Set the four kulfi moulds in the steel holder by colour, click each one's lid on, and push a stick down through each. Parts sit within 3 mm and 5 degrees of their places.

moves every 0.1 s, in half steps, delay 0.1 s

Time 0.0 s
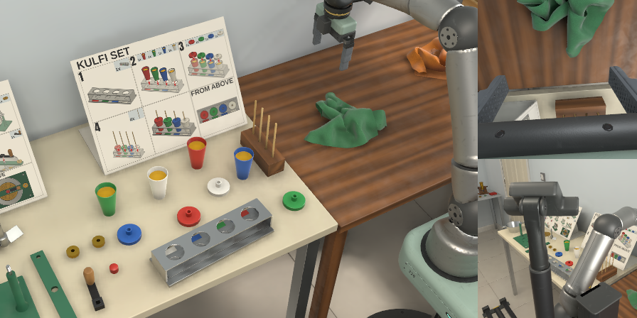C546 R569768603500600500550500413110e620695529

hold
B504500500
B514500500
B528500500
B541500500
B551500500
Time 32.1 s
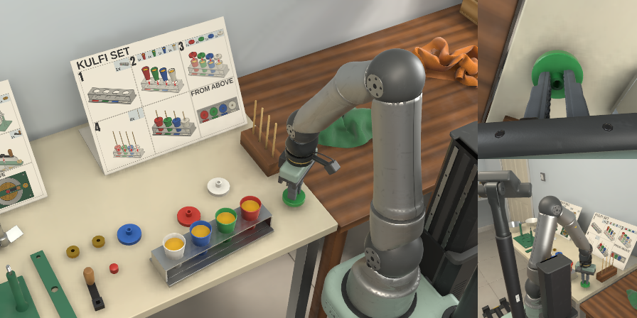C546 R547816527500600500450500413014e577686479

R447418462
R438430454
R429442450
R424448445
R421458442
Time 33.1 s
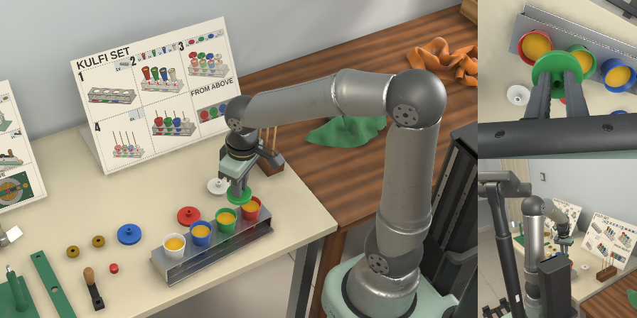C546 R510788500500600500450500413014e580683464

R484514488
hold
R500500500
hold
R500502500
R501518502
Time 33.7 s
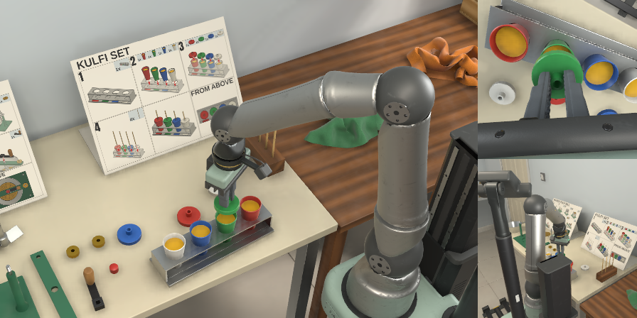C546 R505790496499600500450500413014e576684466

R501534502499500498500
R500540500
R500536500
R500526500
R500518500
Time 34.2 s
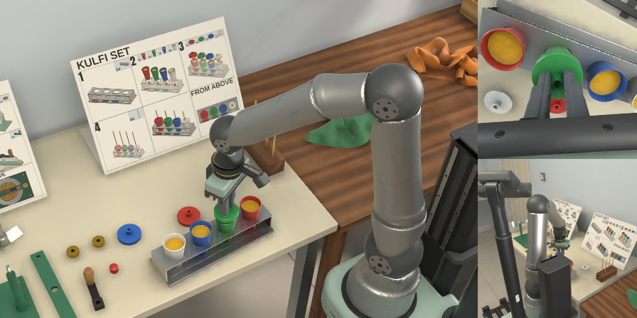C546 R505798497500600500450500413014e572685469

R500516500
R500516500e495504514
R500514500
R501514502
R500514500
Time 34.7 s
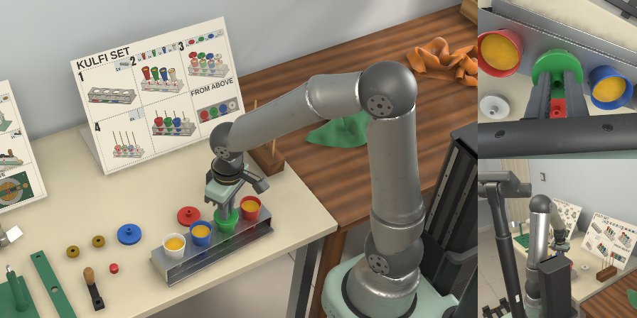C546 R505801497500600500450500414014e571686472

hold
hold
R502506499
R502502499500500500516
hold
R500500500
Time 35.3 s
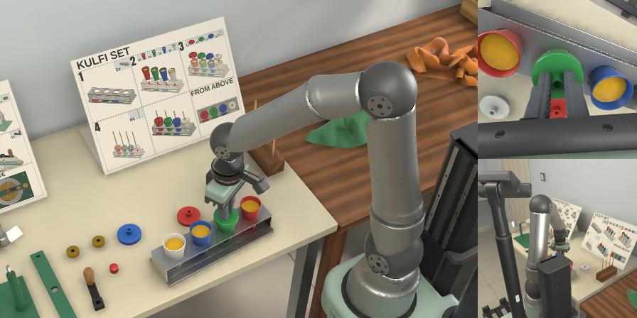C546 R505802496500600500450500414025e571686471

hold
R500498500
R500486500
R499468504
R497454521
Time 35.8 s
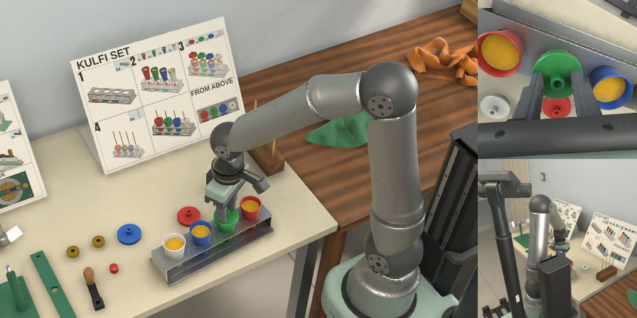C546 R505800496500600500450500413030e571686471

R496452540
R492474564
R489504584499500498506
R488528590
R490538587
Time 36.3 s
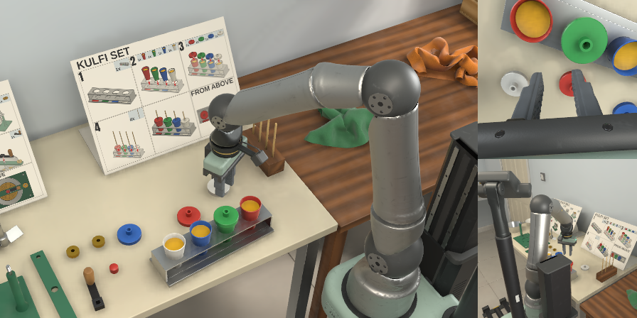C546 R503793510500600500450500413036e571686474

R490546581
R491554577
R492560566
R494562555e471530557
R497554536
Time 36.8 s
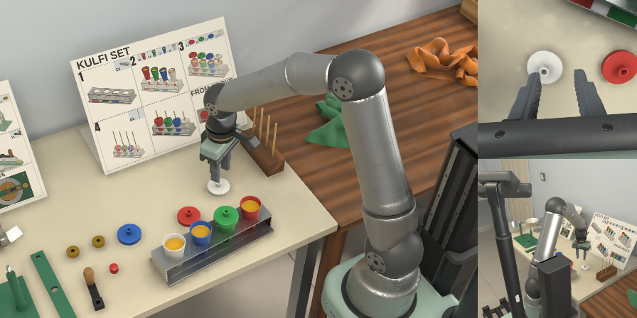C546 R501806532501600499450500413036e560694490

R498538517
R499520504
hold
R500500500
hold
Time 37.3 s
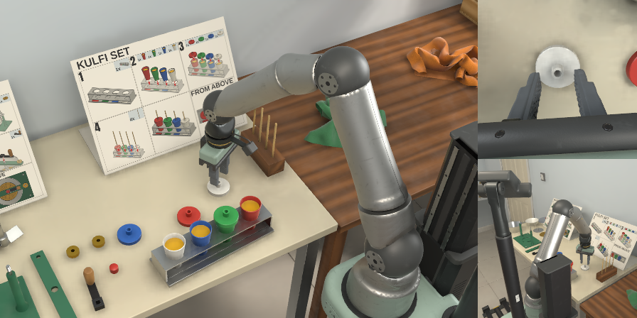C546 R500815537501600500450500413036e556698497

R498502501
R498518501501500502500
R498532501
R500532500
R498524501
R500512500
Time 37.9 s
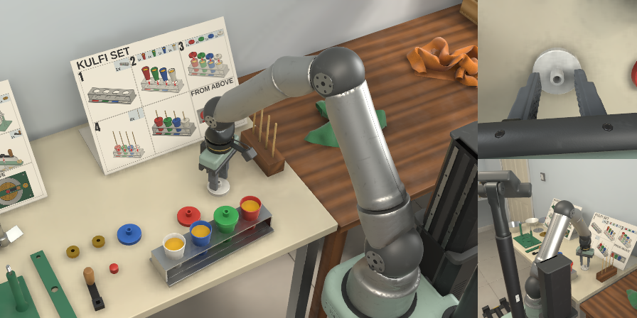C546 R500820537500600500450500413036e554700499

hold
hold
R500500500500500500464
hold
hold
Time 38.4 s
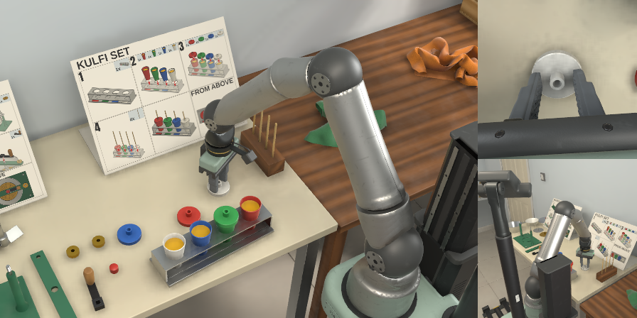C546 R500822537500600500450500413019e553700499

hold
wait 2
R494482485
R487464466
R480450447
R475446434
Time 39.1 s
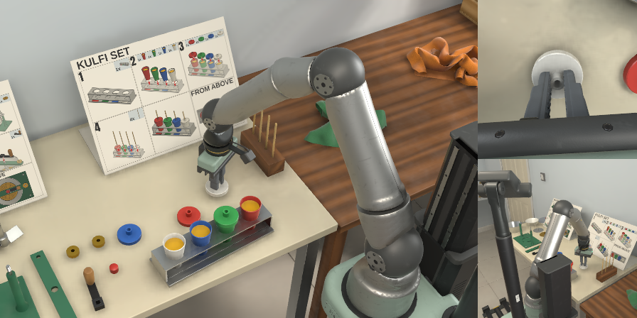C546 R499818533500600500450500413013e554698496

R470446425
R469448421
R471448421
R471450419
R469452419
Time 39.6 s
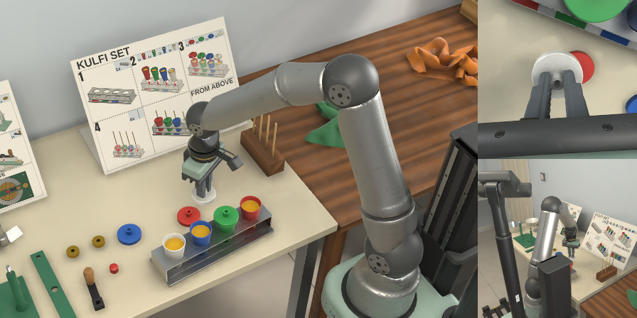C546 R491803513500600500450500414013e558692483

R467454420
R468456417
R468462417
R468468417
R469478421
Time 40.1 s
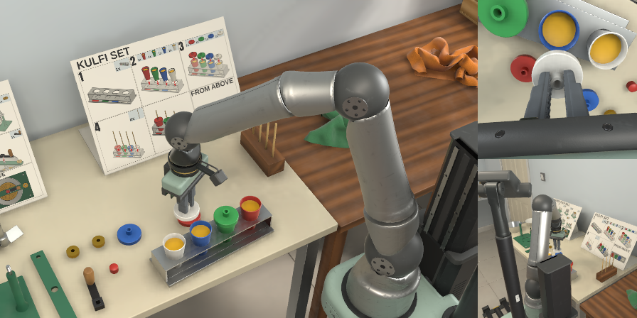C546 R482791491500600500450500413013e560689473

R477498442
R487514466
R494514485
hold
hold
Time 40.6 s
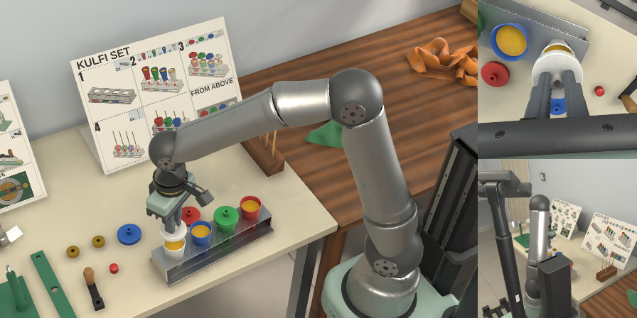C546 R477790477500600500450500414013e557689470

hold
R502516499e496504509
R502532499
R501538502
R500534500
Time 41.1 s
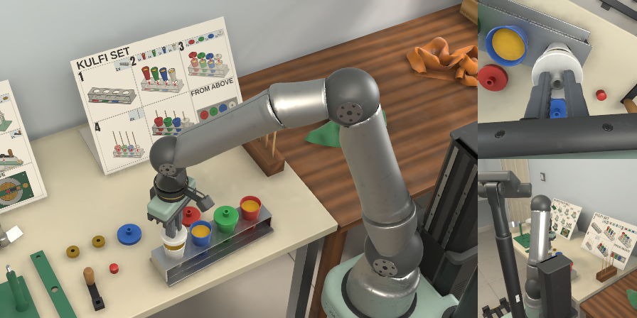C546 R477795477500600500450500414013e556690472

R500526500
R500520500
R500516500
R500514500
R500514500
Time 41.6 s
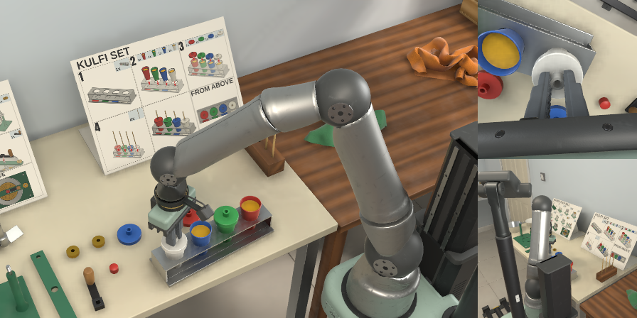C546 R477801477500600500450500413013e552692473

R500516500
hold
hold
hold
R502508499
R502504499500500500517
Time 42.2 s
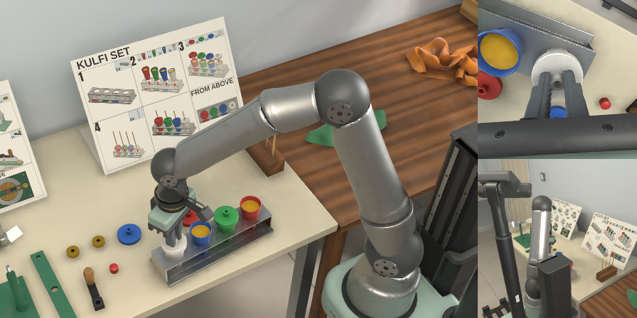C546 R477802477500600500450500414013e552692473

R502502499
hold
hold
R500498500
R500486500
R497470503499500498500
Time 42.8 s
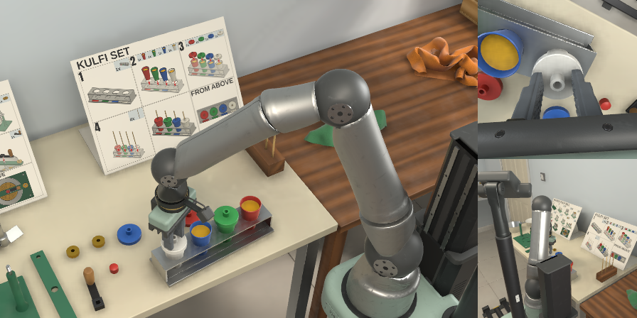C546 R477801477500600500450500414030e552692473

R477464516
R455472532
R439500545
R431526551500500500506
R429544552
